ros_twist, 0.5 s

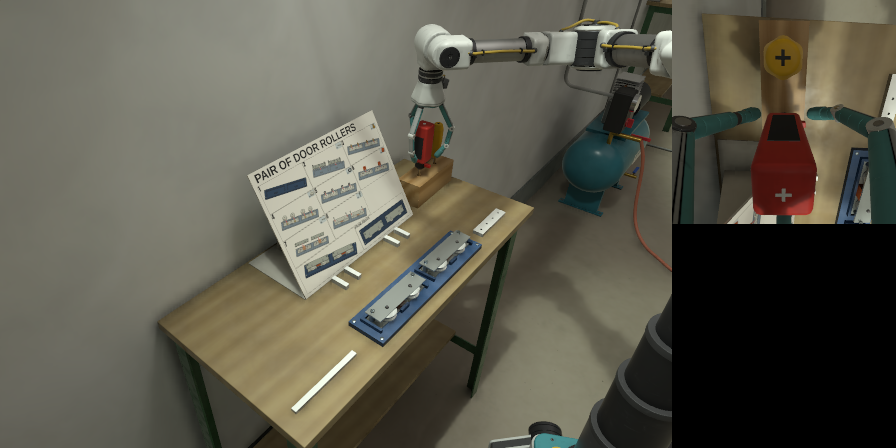R 522 -503 140, 0 0 -100, -56 83 0, 64, tips 0 -38 199, 33 19 200, -33 19 200. Base. Camera 490 732 801, 18 -78 -60, -98 -21 -1

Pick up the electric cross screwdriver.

twist: {linear: {x: 0.001, y: -0.001, z: 0.001}, angular: {x: 0.00, y: 0.00, z: 0.00}}
gripper: {position: 0.049}
thumb: {thumb_x: 0.000, thumb_y: 0.017, thumb_z: 0.000}
index: {index_x: -0.013, index_y: -0.009, index_z: 0.000}
middle: {middle_x: 0.014, middle_y: -0.008, middle_z: 0.000}
cmd_vel: {linear: {x: 0.000, y: 0.000}, angular: {z: 0.000}}
